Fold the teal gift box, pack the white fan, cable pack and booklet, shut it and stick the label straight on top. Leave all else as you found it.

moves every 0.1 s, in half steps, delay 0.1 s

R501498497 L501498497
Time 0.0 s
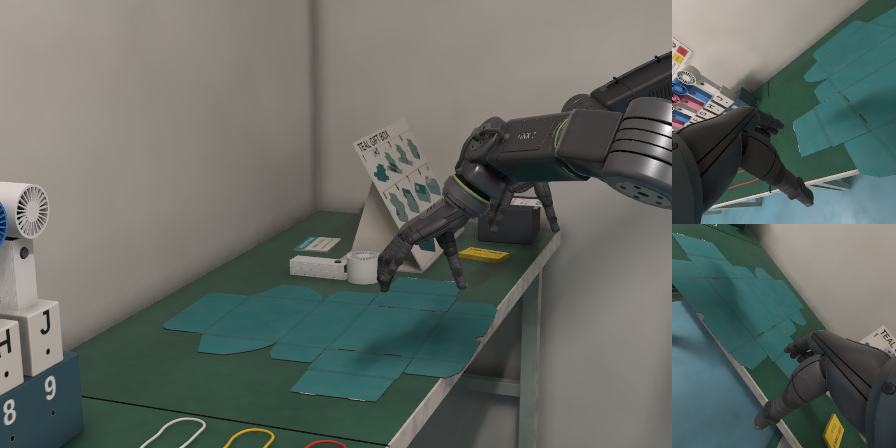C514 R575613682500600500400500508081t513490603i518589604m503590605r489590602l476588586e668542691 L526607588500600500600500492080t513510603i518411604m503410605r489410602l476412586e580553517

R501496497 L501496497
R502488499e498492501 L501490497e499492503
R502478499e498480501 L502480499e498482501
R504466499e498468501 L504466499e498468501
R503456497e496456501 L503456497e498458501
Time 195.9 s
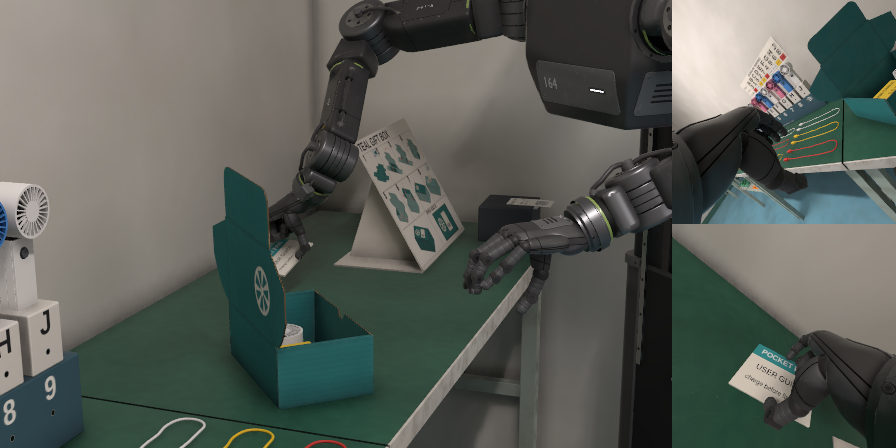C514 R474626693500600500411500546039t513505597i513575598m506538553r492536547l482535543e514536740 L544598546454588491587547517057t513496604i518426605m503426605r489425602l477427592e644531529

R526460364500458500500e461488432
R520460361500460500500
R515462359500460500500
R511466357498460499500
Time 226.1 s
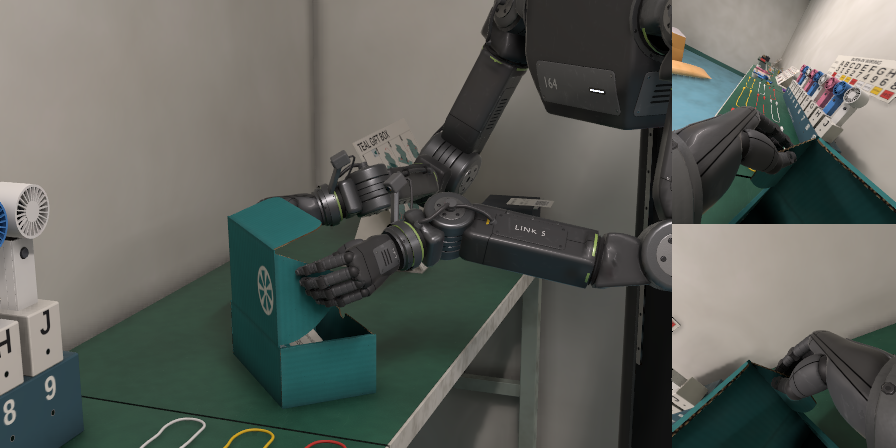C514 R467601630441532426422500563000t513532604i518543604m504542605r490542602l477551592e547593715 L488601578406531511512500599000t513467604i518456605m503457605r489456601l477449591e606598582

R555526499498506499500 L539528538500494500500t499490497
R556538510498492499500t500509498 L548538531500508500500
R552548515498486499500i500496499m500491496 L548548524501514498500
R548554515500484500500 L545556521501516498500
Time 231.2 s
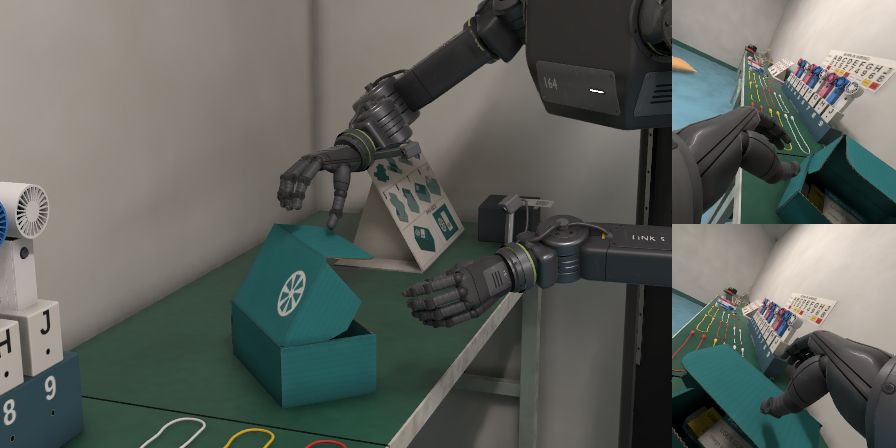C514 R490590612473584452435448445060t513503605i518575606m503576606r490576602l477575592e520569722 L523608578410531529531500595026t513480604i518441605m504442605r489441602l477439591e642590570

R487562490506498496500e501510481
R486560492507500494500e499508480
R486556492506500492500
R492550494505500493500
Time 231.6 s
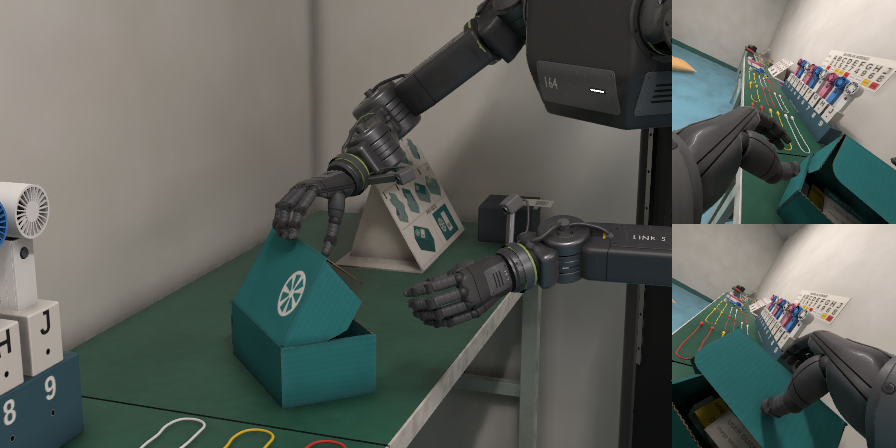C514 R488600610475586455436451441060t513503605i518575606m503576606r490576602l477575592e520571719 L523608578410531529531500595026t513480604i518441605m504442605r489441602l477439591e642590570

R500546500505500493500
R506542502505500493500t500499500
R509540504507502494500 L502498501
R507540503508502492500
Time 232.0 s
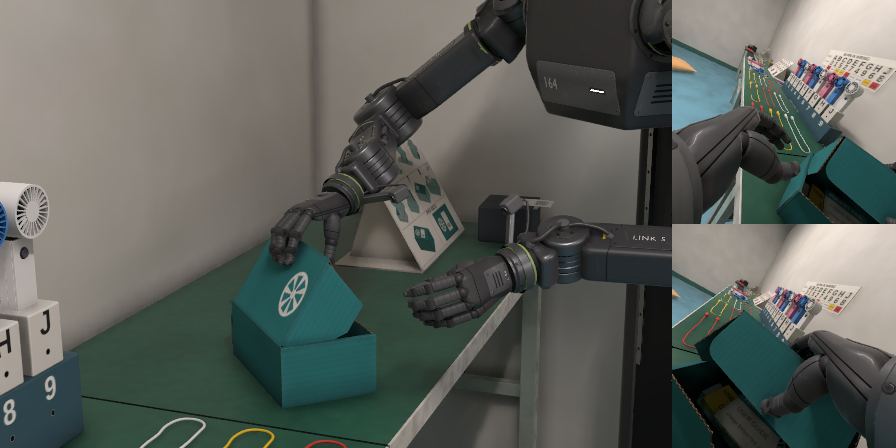C514 R487608609479588457434455440060t513503605i518576606m503576606r490576602l477575592e521573717 L523608578410531529531500595026t513480604i518441605m504442605r489441602l477439591e642590570

R506540502511500489500
R504536502512500486500t499500500
R503528499515500485500
R503524499517500481500t499501500r500498500l500501500
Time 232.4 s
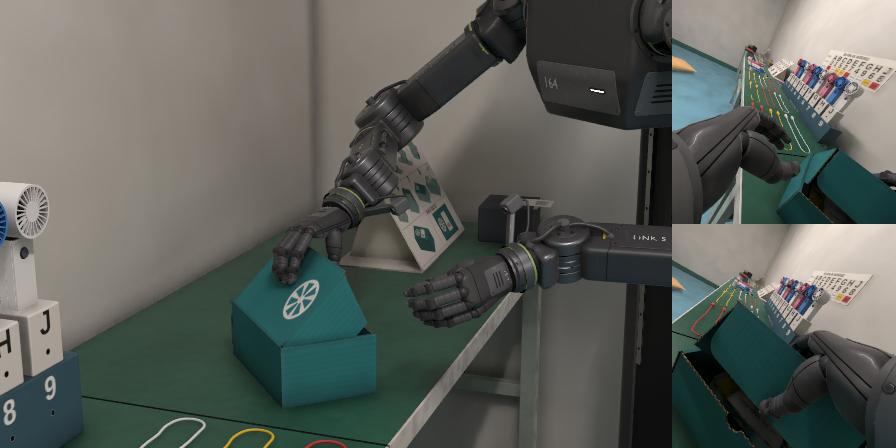C514 R488614609484591462431462438062t513502605i518577605m503576606r490576602l477575592e521573715 L523608578410531529531500595026t513480604i518441605m504442605r489441602l477439591e642590570

R503518499517500481500t500508500i500495500m500498499r500495500l500498500
R503514499512500486500t500509500
Rm500497500
Rm500499501
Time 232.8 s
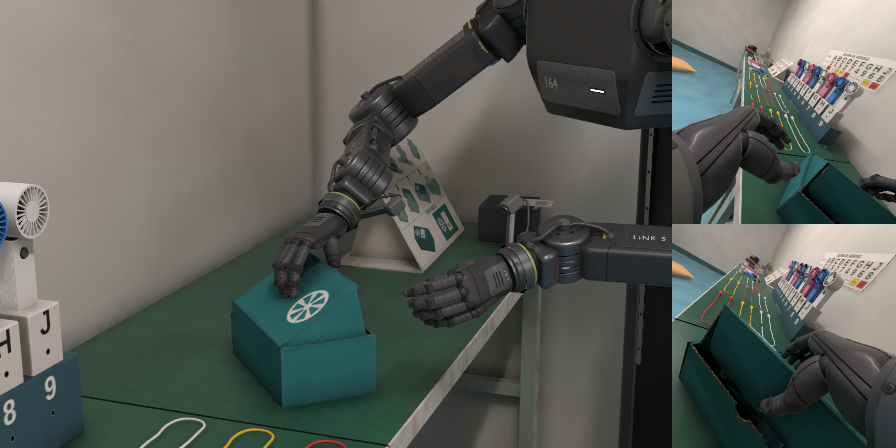C514 R489617609492595469428473436058t513505605i518575605m503575605r490572602l477573592e518571712 L523608578410531529531500595026t513480604i518441605m504442605r489441602l477439591e642590570

hold
R501502503503500499500t500503500
Rt500501500i499499500
Rt500499500
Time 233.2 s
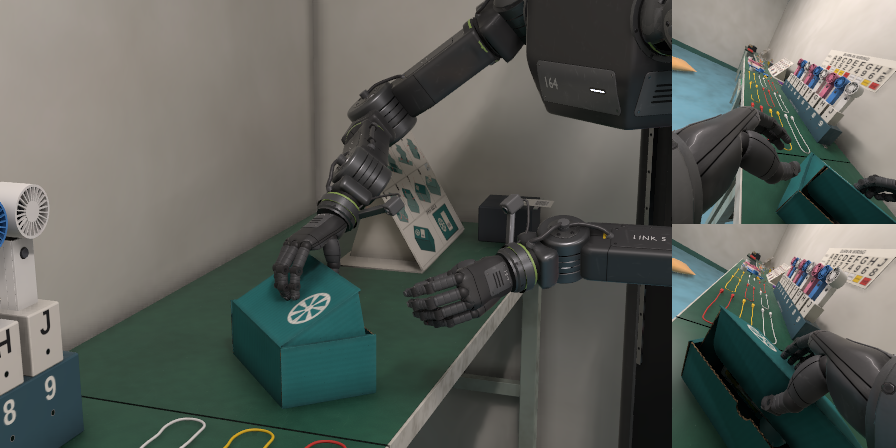C514 R489617609493595471428475435056t513506605i518575605m503576605r490571602l477573592e518570712 L523608578410531529531500595026t513480604i518441605m504442605r489441602l477439591e642590570

Ri499500500m500499500
R502502501501500498500t499499500i500501500
R507506503505500493500t499499500
R513508505512500487500m500499500e486482492
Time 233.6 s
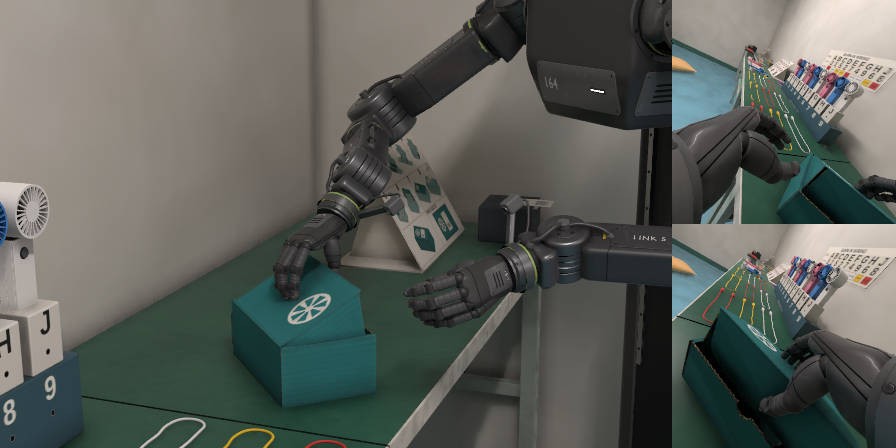C514 R489618610494596471428476435060t514503605i518576605m503576605r490571602l477573592e518570712 L523608578410531529531500595026t513480604i518441605m504442605r489441602l477439591e642590570

R520510508512500486500m500499500
R528510511512500487500r500500501
R534510516504498495500t499505500i500498500
R538510522499498502500t499510500i500496501m500495500
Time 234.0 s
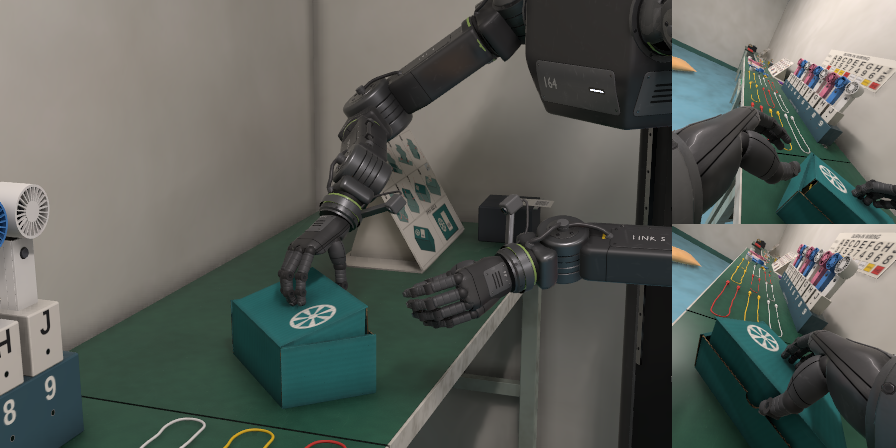C514 R492619611500597477426484434063t513502604i518576605m503579605r490573602l477573592e516568711 L523608578410531529531500595026t513480604i518441605m504442605r489441602l477439591e642590570

R537510526495500507500t499500500i500500501m500497500r500503500l500505499
R538512524492500508500i500501500
R533512520t500495500
R529514514
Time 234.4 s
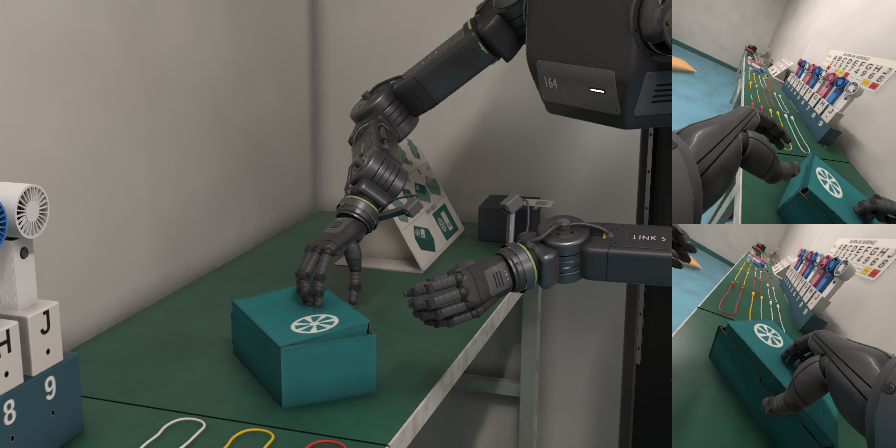C514 R498621615497597475427480434059t512505605i518575605m503577605r490576602l477577591e519571715 L523608578410531529531500595026t513480604i518441605m504442605r489441602l477439591e642590570

R526514511m501497500
R522514509
R515514506
R509514504m500498501
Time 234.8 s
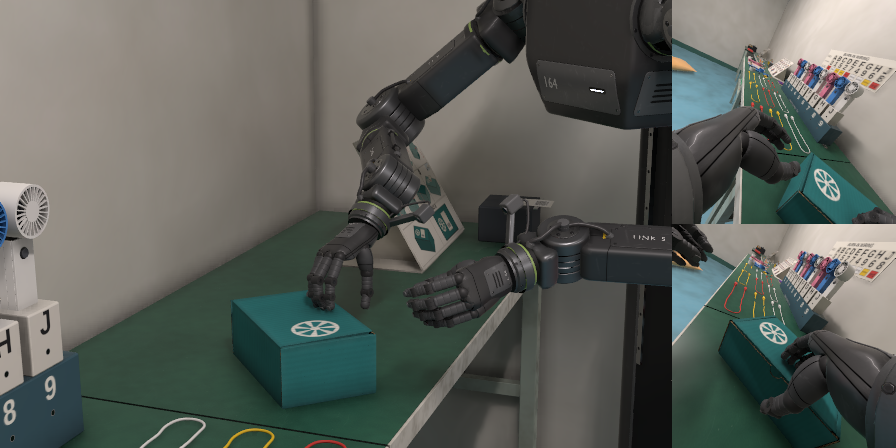C514 R501623616496596473427479434060t512503605i518575605m504576605r490576602l477578591e522573718 L523608578410531529531500595026t513480604i518441605m504442605r489441602l477439591e642590570

hold
R502502501
R502484501
R502464501e484482502
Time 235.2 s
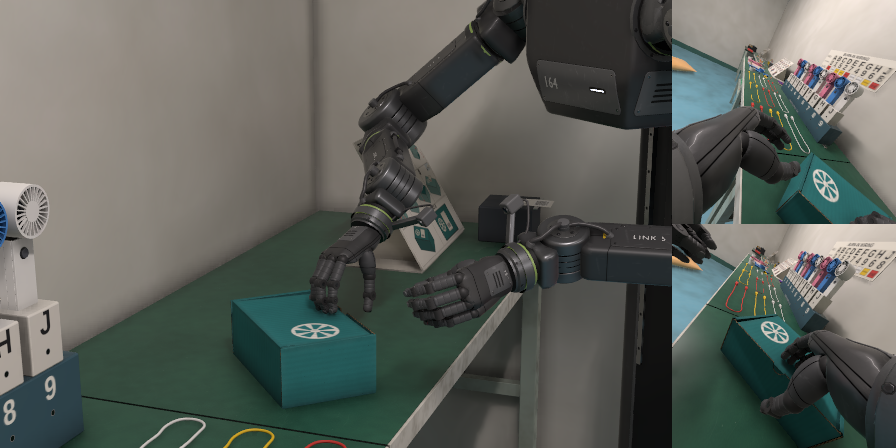C514 R502624616496596473427479435060t512503605i518575605m504576606r490576602l477578591e523574718 L523608578410531529531500595026t513480604i518441605m504442605r489441602l477439591e642590570

R500442500e479474504
R502434501m500501499e478470506
R501448503
R502468501
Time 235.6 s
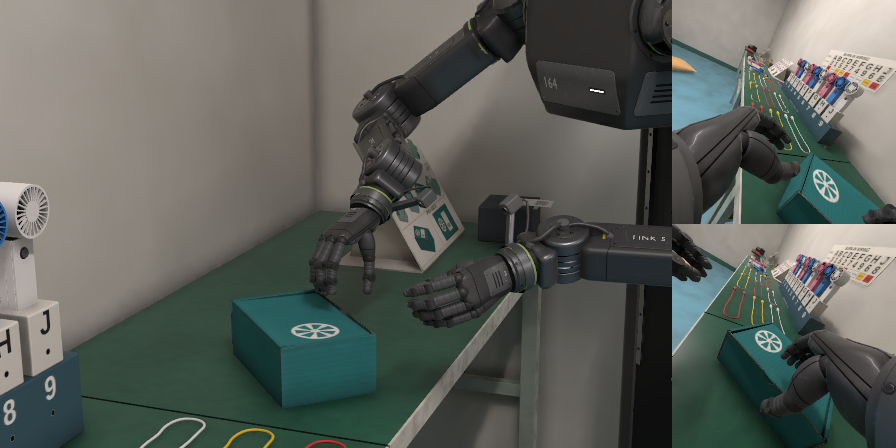C514 R502616616496596473427479435059t512503605i518575605m504574605r490576602l477578591e520571719 L523608578410531529531500595026t513480604i518441605m504442605r489441602l477439591e642590570

hold
hold
hold
hold
hold
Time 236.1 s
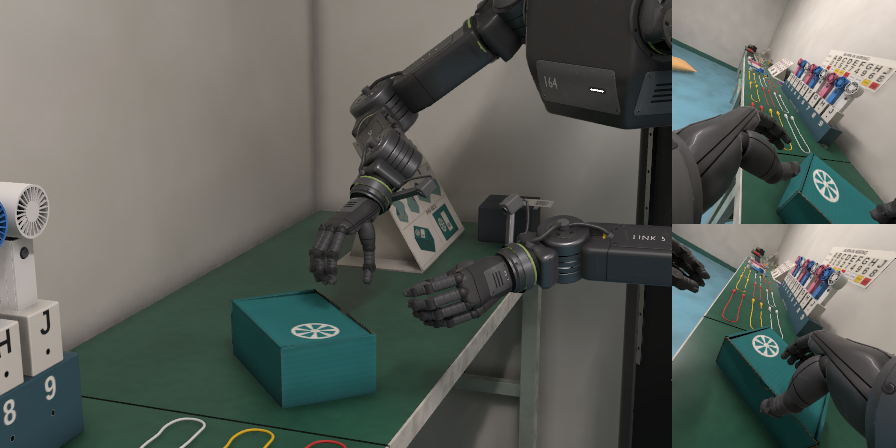C514 R502614616497596474427479434060t512503605i518575605m504575605r490576602l477578591e519569719 L523608578410531529531500595026t513480604i518441605m504442605r489441602l477439591e642590570

hold
Re522528500
Re548556500
Re569576496
Re583584489
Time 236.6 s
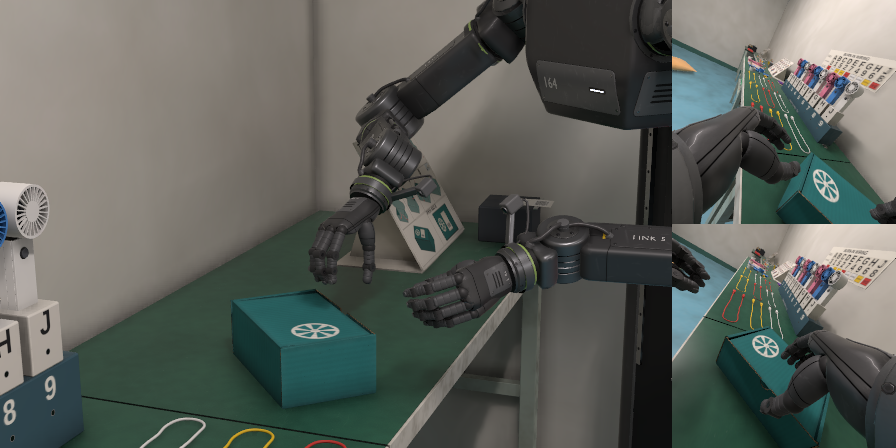C514 R502613616497596473428479434060t513503605i518575605m504575605r490576602l477578591e522572719 L523608578410531529531500595026t513480604i518441605m504442605r489441602l477439591e642590570

Re593584480
Re599582469
Re606578459
Re601566455
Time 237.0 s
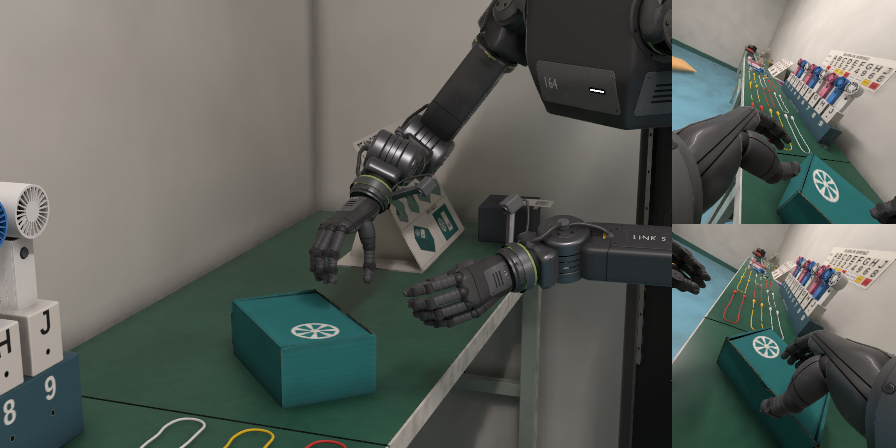C514 R502613616497596473428480434060t513503605i518575605m504575605r490576602l477578591e535585717 L523608578410531529531500595026t513480604i518441605m504442605r489441602l477439591e642590570

hold
hold
hold
hold
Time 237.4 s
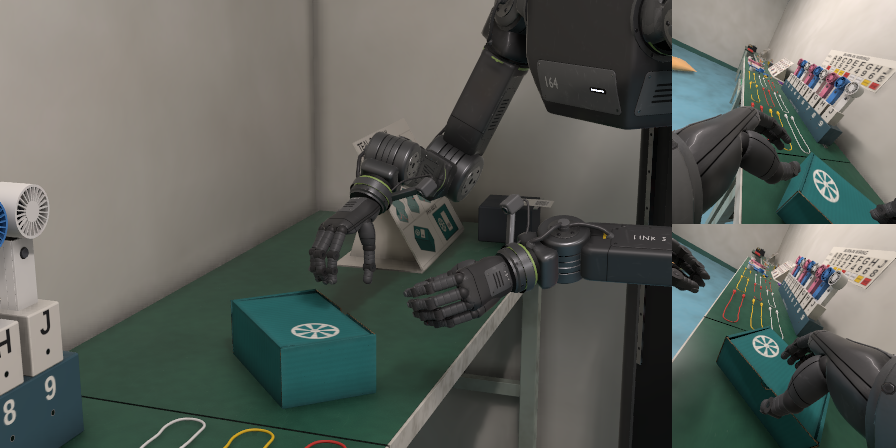C514 R502614616497596474427480434060t513503605i518575605m504575605r490576602l477578591e547593712 L523608578410531529531500595026t513480604i518441605m504442605r489441602l477439591e642590570

hold
hold
B500501499
B498504493
B495510481
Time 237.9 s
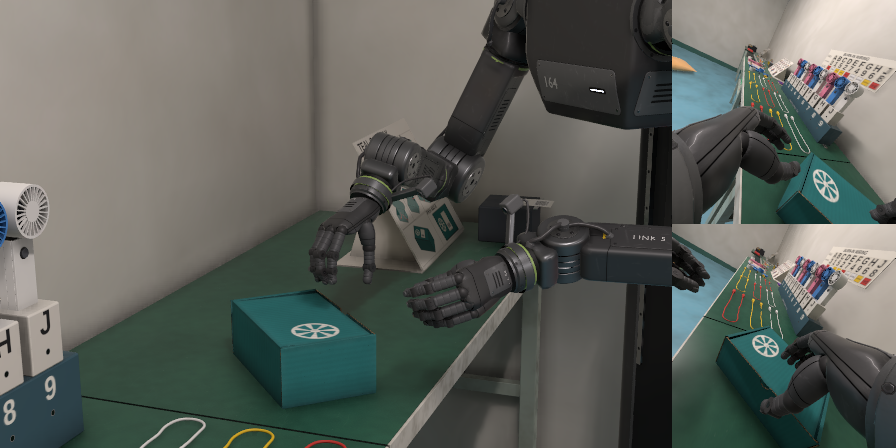C514 R502614616496596474427479435060t513503605i518575605m504575605r490576602l477578591e548594711 L523608578410531529531500595026t513480604i518441605m504442605r489441602l477439591e642590570

B493517469
B490524457
B488529447
B486534439
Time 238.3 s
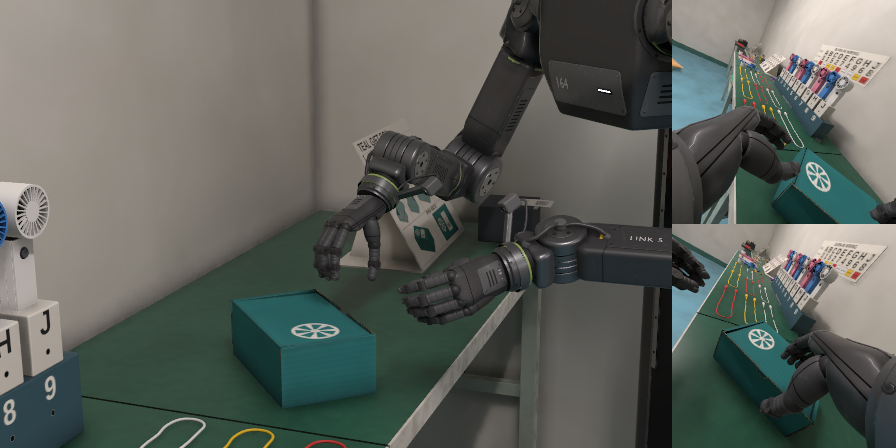C514 R504614622494596474422479441060t513503605i518575605m504575605r490576602l477578591e558594712 L522607582413532537539500592026t513480604i518441605m504442605r489441602l477439591e640590563

B485538432
B484540427
B484541425
B484542425
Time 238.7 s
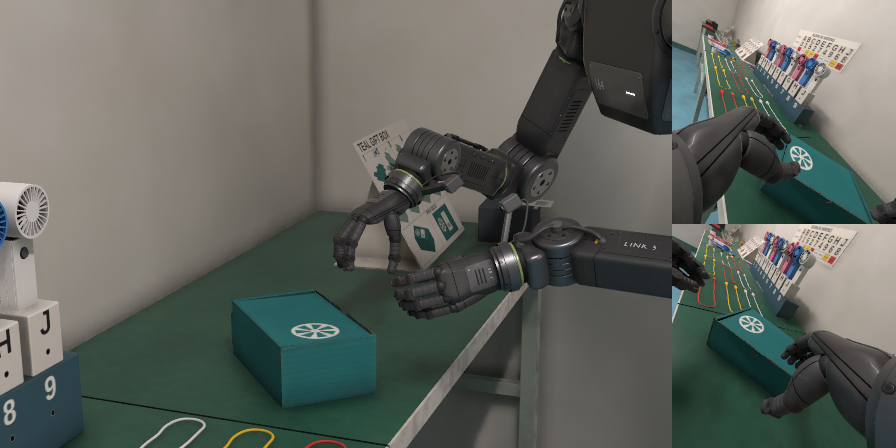C514 R511614632489596476411479458060t513503605i518575605m504575605r490576602l477578591e582594709 L521608589422531554557500582026t513480604i518441605m504442605r489441602l477439591e632590547

B485541428
B485538432
B486534438
B488530446
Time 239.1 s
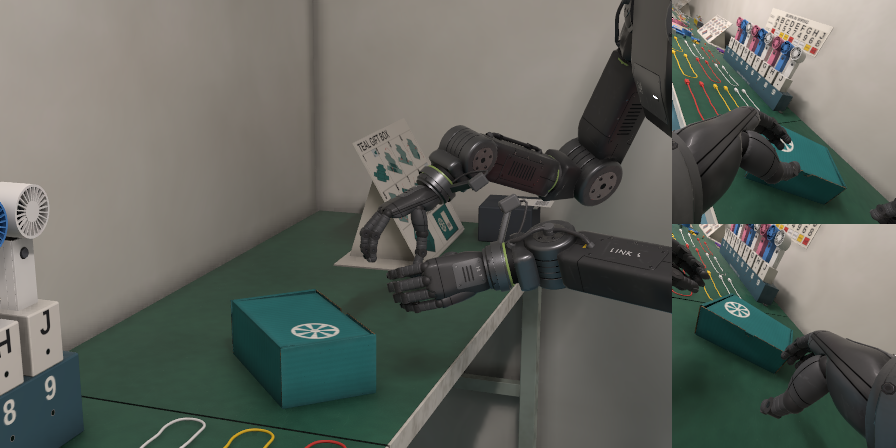C514 R520613641484596479404479479060t513503605i518575605m504575605r490576602l477578591e607594701 L520608597436531570574500567026t513480604i518441605m504442605r489441602l477439591e620590531

B490524456
B493518467
B495511480
B498505492
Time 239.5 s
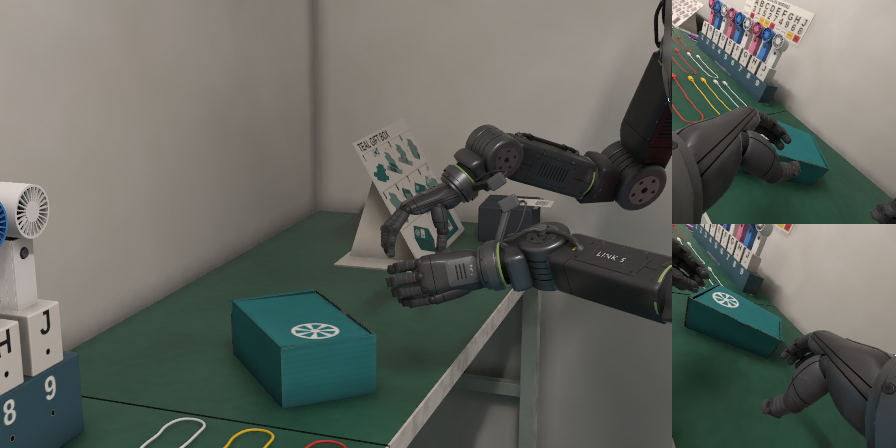C514 R527613645481596481402479492060t513503605i518575605m504575605r490576602l477578591e622594693 L521608602446531578582500557026t513480604i518441605m504442605r489441602l477439591e610590523

hold
hold
hold
hold
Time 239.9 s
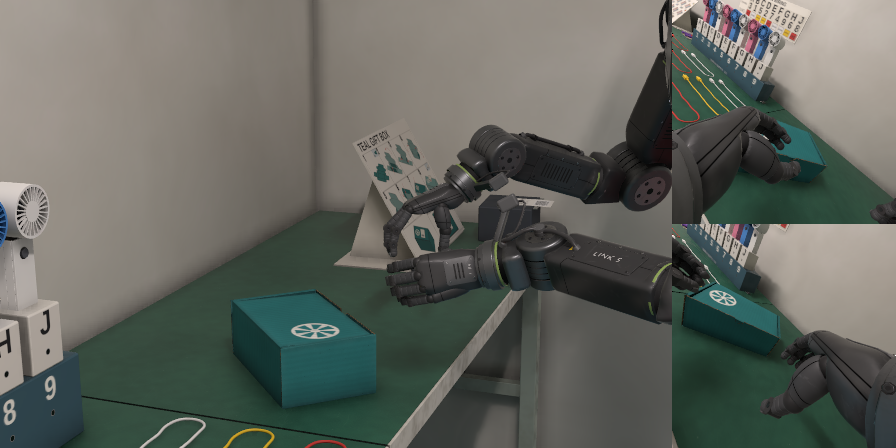C514 R528614646481596481402479494060t513503605i518575605m504575605r490576602l477578591e623594692 L521608603447531579583500555026t513480604i518441605m504442605r489441602l477439591e609590522

hold
hold
hold
R529502537502504506500t500502500i500496500m500497500r500498500l500498501
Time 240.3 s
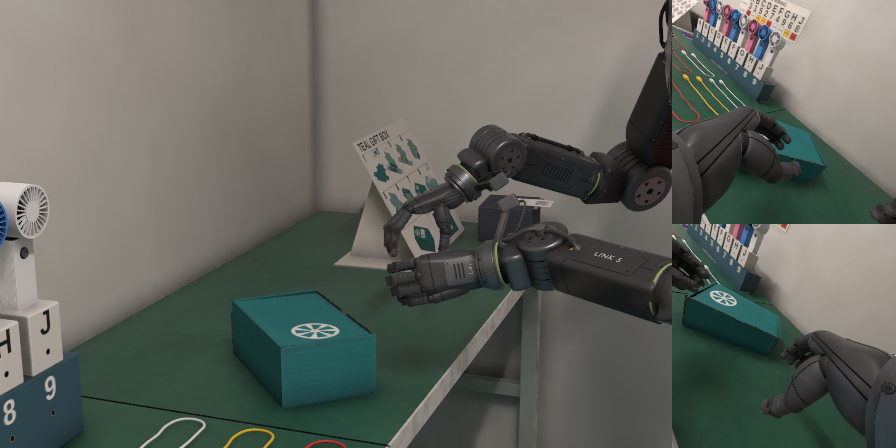C514 R528614646481596482402479494060t513503605i518575605m504575605r490576602l477578591e623594692 L521608602447531579583500555026t513480604i518441605m504442605r489441602l477439591e609590522

R556506573504508513500t500508500i500491500m500492500r500492500l500493501
R577512601505510517500t500512500i500487500m500488500r500489500l500489501
R586516612507512519500t500511500i500488500m500488500r500488500l500488500
R588518616507512519500t500509500i500495500m500495500r500495500l500492500
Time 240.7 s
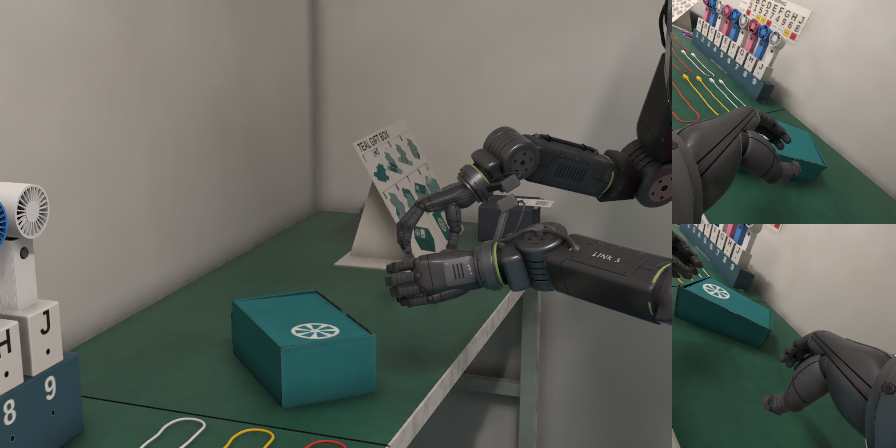C514 R534614655475595484403474497045t513510605i518567605m504568605r490569602l477570592e633593697 L521608602447531579583500555026t513480604i518441605m504442605r489441602l477439591e609590522

R588518616507512519500t500503500i500497500m500496500r500495500
R588516616507512519500t500503500
R589514616507512519500t501507498i500495499
R589510616507512519500t500501500i500499500
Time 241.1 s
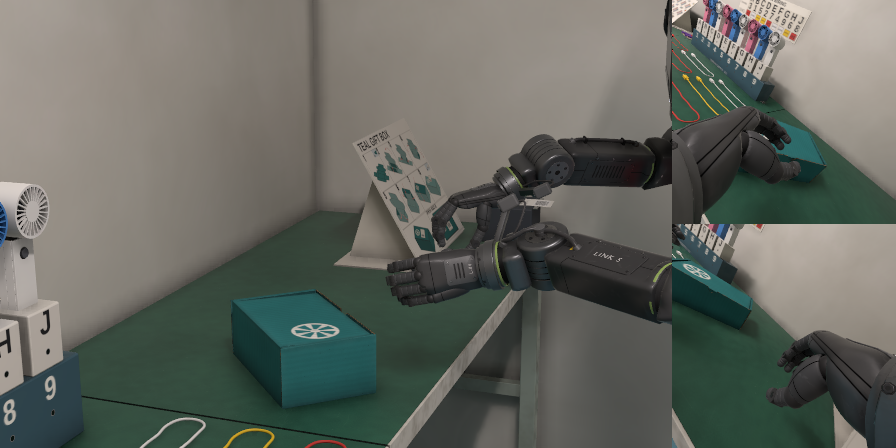C514 R547617674465593489406465502031t513517605i518560605m504560605r490561602l477562592e654586706 L521608603447531579583500555026t513480604i518441605m504442605r489441602l477439591e609590522

R589506616507512519500t500507499i500496500m500498500
R589504616508512521500t499498501i500502501m500500501
R590502618510512520500
R590498618507512519500m499501500
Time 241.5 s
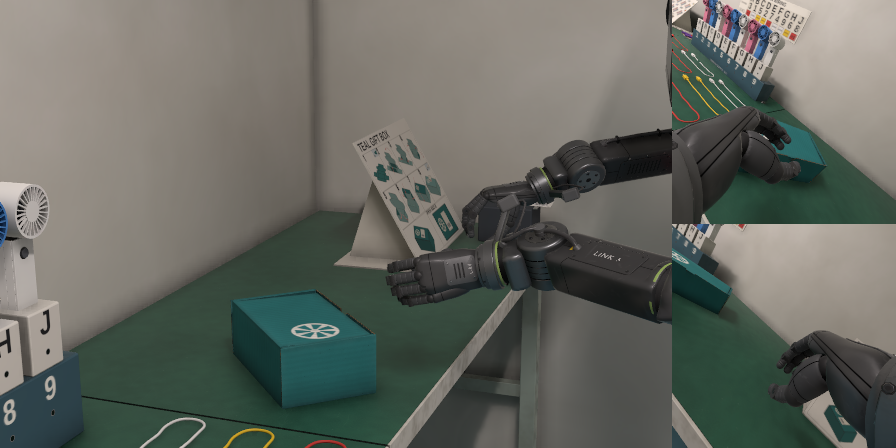C514 R560618692454589494411455507023t513523604i518557605m504559605r490560602l477562592e672576709 L521608603447531579583500555026t513480604i518441605m504442605r489441602l477439591e609590522

R590496618507514519500
R588494618507514519500
R589494620509514518500
R589496620509514518500
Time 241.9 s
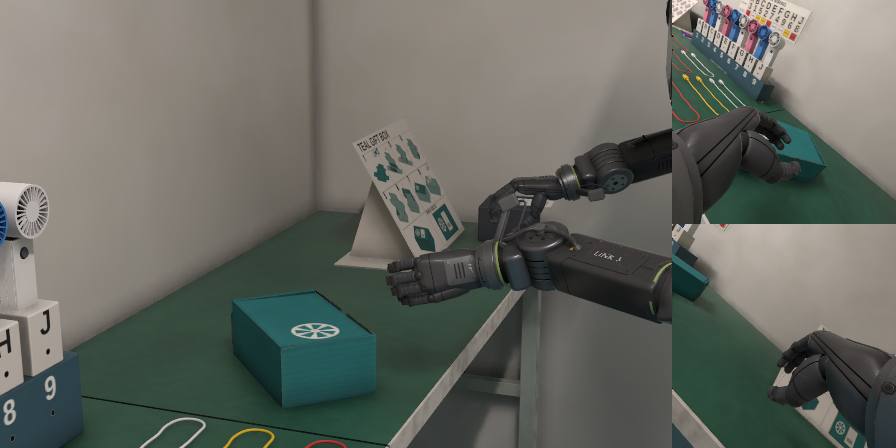C514 R573618711445584501417445511028t512519605i518560606m503560605r490560602l477562592e686568705 L521607603447531579583500555026t513480604i518441605m504442605r489441602l477439591e609590522

R589496620507514519500
R589496620507514519500
R587496621508514521500
R587498621508514521500
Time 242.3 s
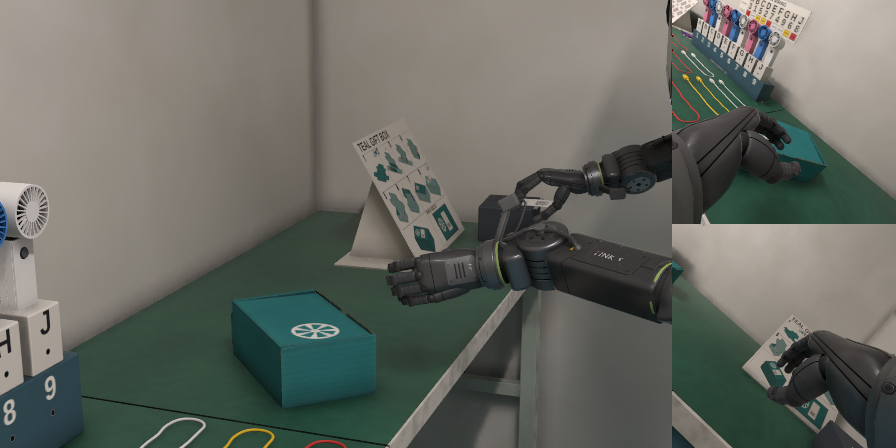C514 R587617731437577508424437514028t512519605i518560606m503560605r490560602l477562592e692564701 L521607603447531579583500555026t513480604i518441605m504442605r489441602l477439591e609590522

R587500621508514521500e497512490
R585500621507514519500e489516499
R584502619507514519500
R584502619506514519500
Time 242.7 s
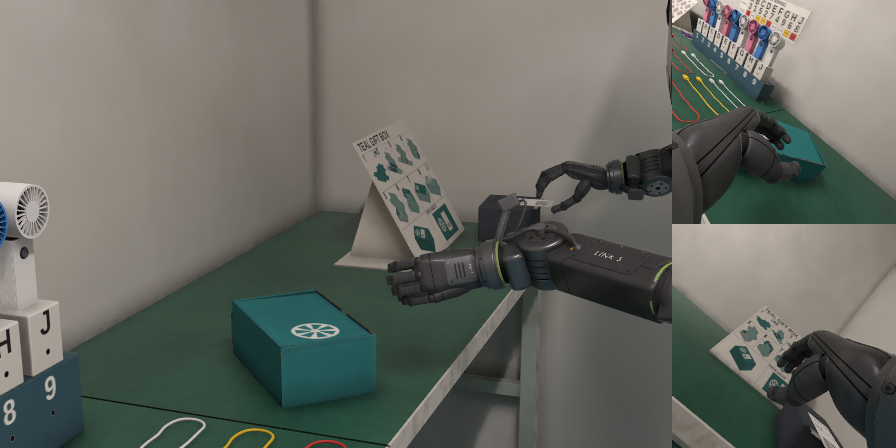C514 R599616750430570515432428516028t512519605i518560606m503560605r490560602l477562592e693564700 L521607603447531579583500555026t513480604i518441605m504442605r489441602l477439591e609590522

R584504619506516519500
R582510620507516519500
R579514615507514519500
R557512583506512515500
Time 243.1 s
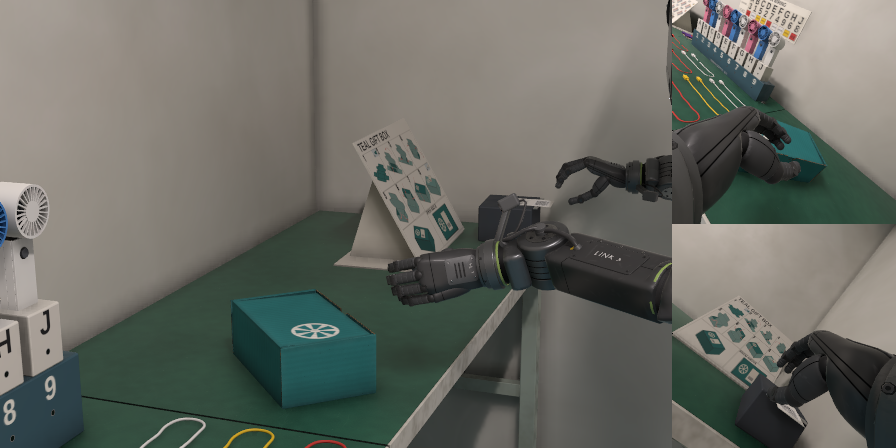C514 R612617770424561522441421518028t512519605i518560606m503560605r490560602l477562592e687568704 L521607603447531579583500555026t513480604i518441605m504442605r489441602l477439591e609590522

hold
hold
hold
hold
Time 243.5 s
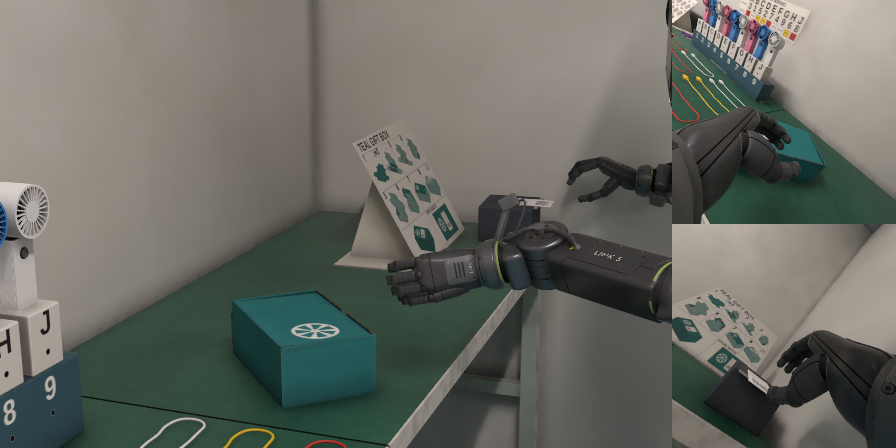C514 R619618780421556527447417518028t512519605i518560606m503560605r490560602l477562592e679571709 L521607603447531579583500555026t513480604i518441605m504442605r489441602l477439591e609590522

hold
R481526507
R461548515
R445550520500498500500
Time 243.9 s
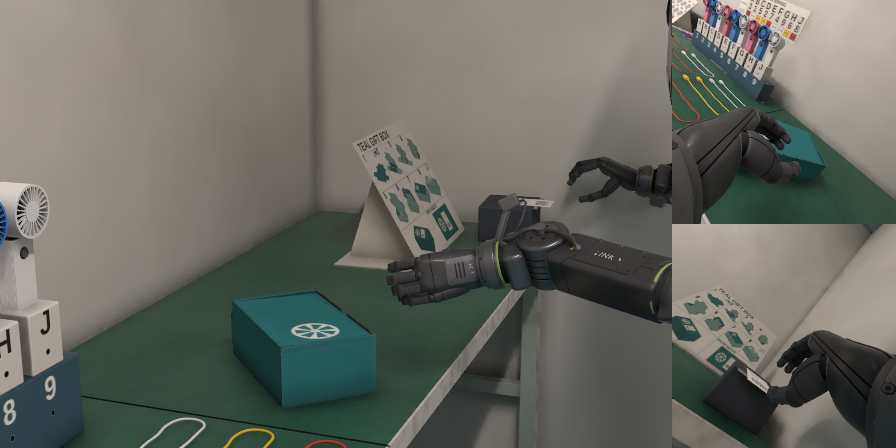C514 R619619781422556528448417519028t512519605i518560606m503560605r490560602l477562592e678572709 L521607603447531579583500555026t513480604i518441605m504442605r489441602l477439591e609590522

R442536521499498498500
R445520520
R451510516
R466504512
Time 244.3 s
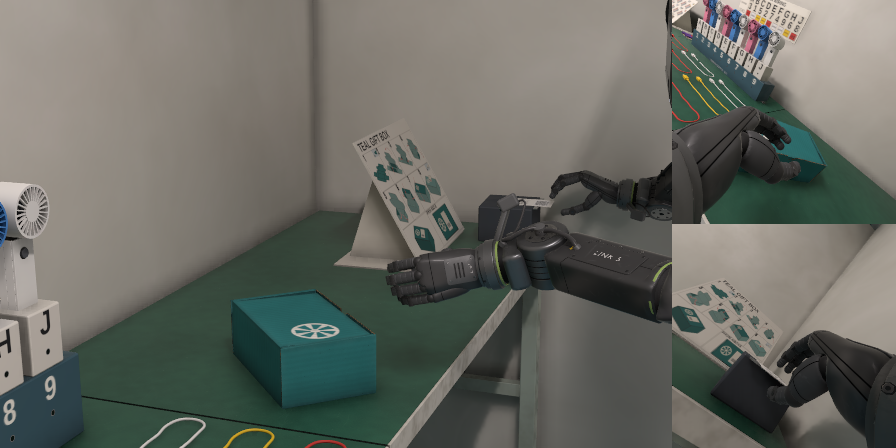C514 R610626784421555527448417518028t512519605i518560606m503560605r490560602l477562592e664576714 L521608603447532579583500555026t513480604i518441605m504442605r489441602l477439591e609590522

R481500506
hold
hold
hold
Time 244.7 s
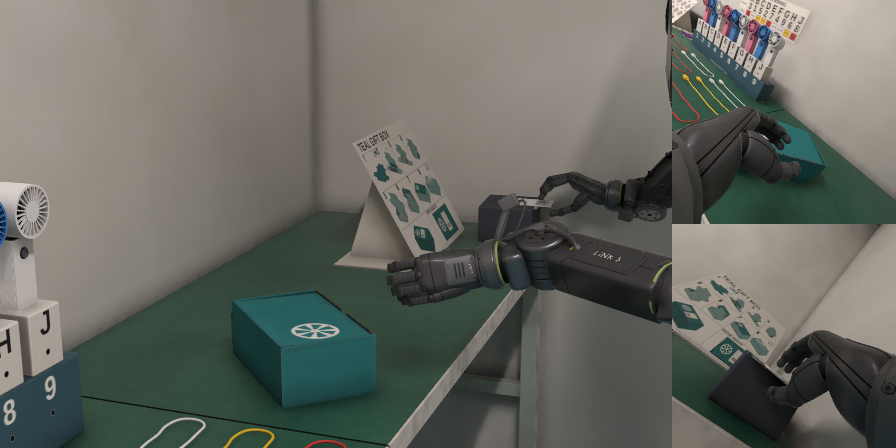C514 R605627786422556527447417518028t512519605i518560606m503560605r490560602l477562592e660576715 L521608603447531579583500555026t513480604i518441605m504442605r489441602l477439591e609590522

hold
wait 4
R501496496t500506500i500493500m500495500r500494500l500496500
hold
Rt500506500i500493500m500495500r500494500
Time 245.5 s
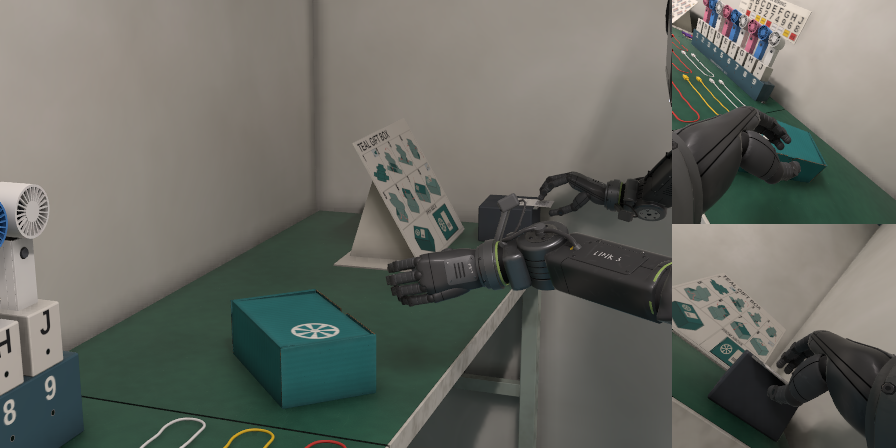C514 R605627786422556527447417519022t512522605i518556606m503557605r490557603l477560592e660576715 L521608603447531579583500555026t513480604i518441605m504442605r489441602l477439591e609590522

Rt500505500i500493500m500495500r500494500l500495500
Rt500505500i500493500m500495500r500494500l500495500
Rt500505500i500493500m500495500r500494500l500494500
Rt500506500i500493499m500495500r500494500l500494500
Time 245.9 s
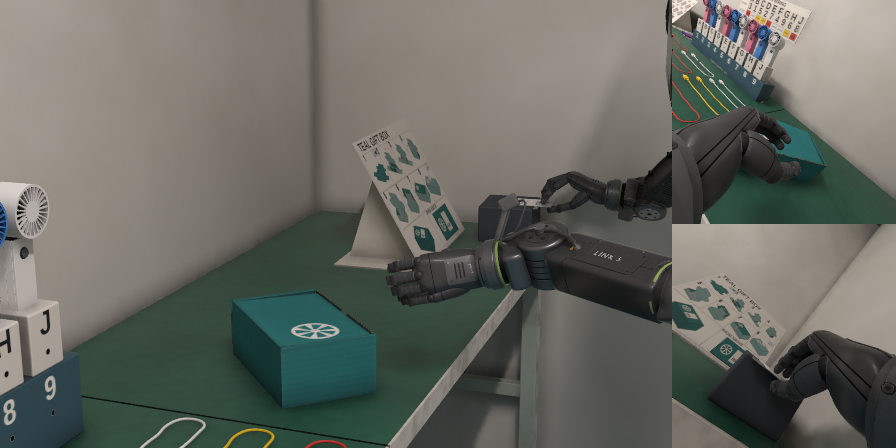C514 R605627786422556527447417519009t512528605i518548606m503551605r490550603l477554592e661576715 L521607603447531579583500555026t513480604i518441605m504442605r489441602l477439591e609590522

Rt500506500i500497499m500495500r500494500l500494500
Rt500501500m500494500r500495499l500494500
Rm500494500l500494499
Rt501510497i499494498m501498499r500499499l500493499
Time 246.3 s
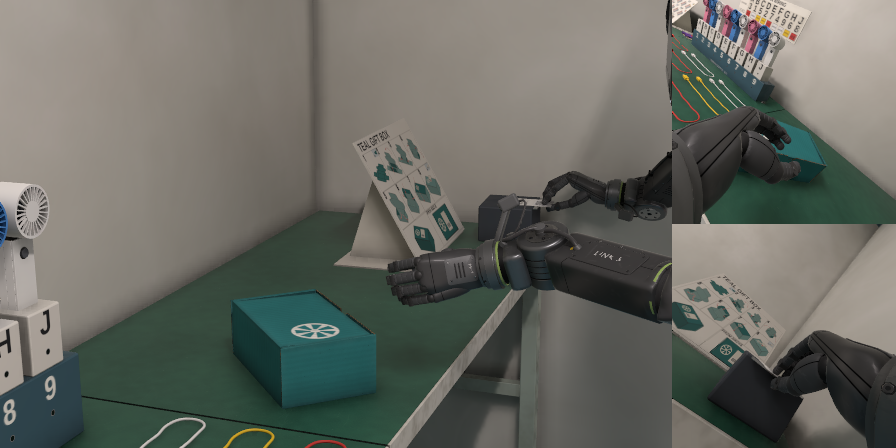C514 R605626786422556527447417518003t512530606i518546606m503546606r490544602l477547592e661576715 L521607603447531579583500555026t513480604i518441605m504442605r489441602l477439591e609590522

Rt502516494i499492497m501497497r500499499
Rt502515495
Ri499491497r500498499
Rt501512496i499490497m500496498
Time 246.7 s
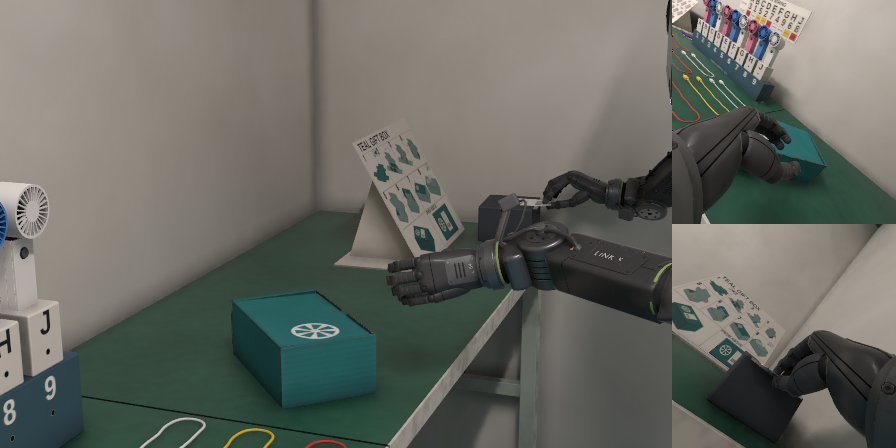C514 R606626785421556527447417518000t512534604i518545606m503546605r489544602l477541591e661576715 L521607603447531579583500555026t513480604i518441605m504442605r489441602l477439591e609590522

Rt501513495i499489496m500495498
Rt502514495i499488495r501497499
Rt502515494
Rt502516494i500488495
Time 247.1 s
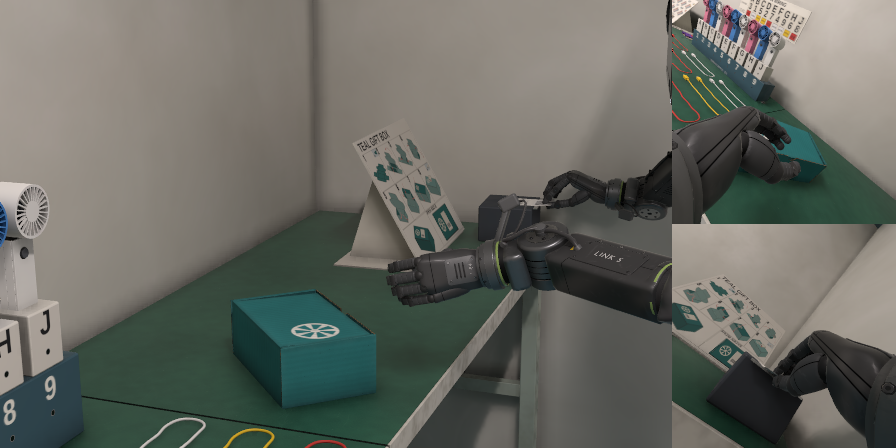C514 R606626785421555527448417518000t512534604i517544606m503546605r490543602l477541591e661576715 L521607603447531579583500555026t513480604i518441605m504442605r489441602l477439591e609590522

R500504500
hold
hold
hold
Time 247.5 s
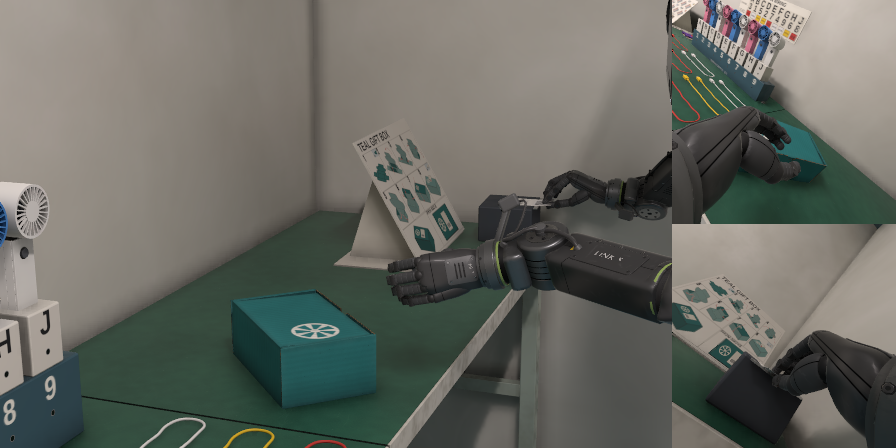C514 R606626786421555527448417518000t513534604i520544606m503546605r490543602l477541591e660576715 L521607603447531579583500555026t513480604i518441605m504442605r489441602l477439591e609590522

R499496498
R501488498
R503478497
R505470496i497487495m500497499r500496498
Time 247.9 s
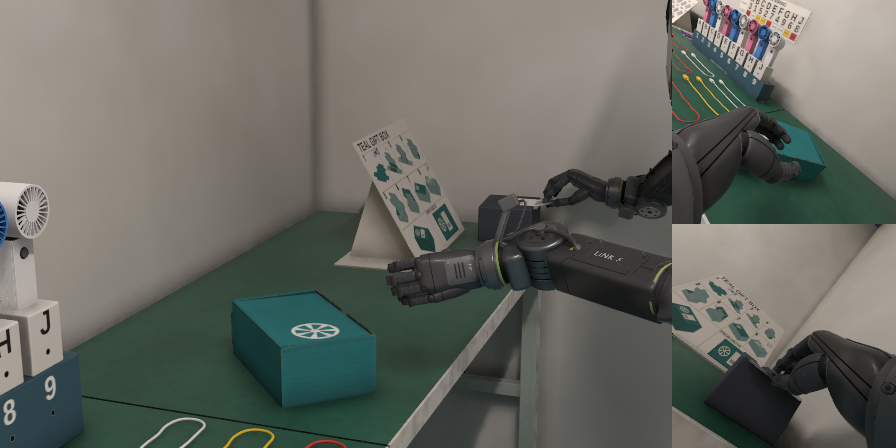C514 R606625786421556527447417518000t513535604i520544606m503545605r490543602l477541591e662576715 L521608603447531579583500555026t513480604i518441605m504442605r489441602l477439591e609590522

R507456496
R509450493
R505458494i495491495m501496498r500501501
hold
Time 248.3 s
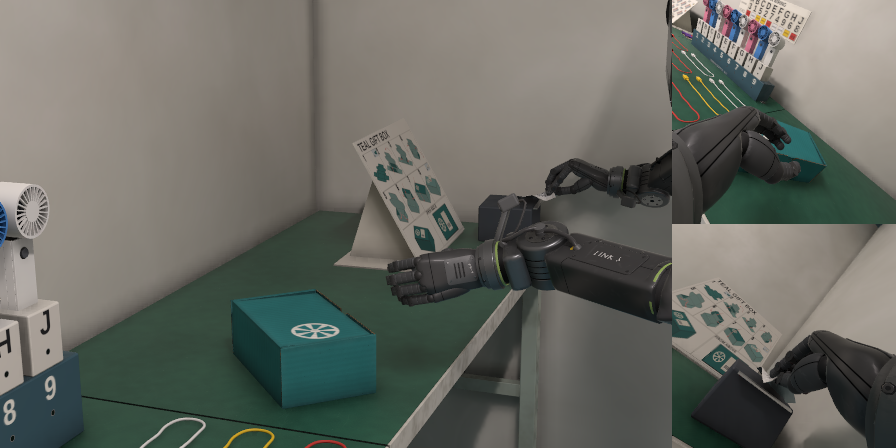C514 R607619785422556527447417519000t511538603i521539604m503545605r490540600l477541591e669573714 L521607603447531579583500555026t513480604i518441605m504442605r489441602l477439591e609590522

Rt504514495i497491496m501494498l500499500
Rt508514495r500499500
hold
hold
